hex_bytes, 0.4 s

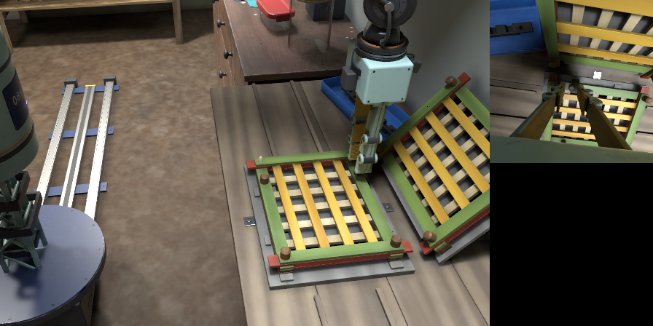R 238 639 813, -1 100 0, 14 0 -99, 34. Camera 706, 0 63 78, 100 1 0

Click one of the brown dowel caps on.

8028078C9800800800CEB
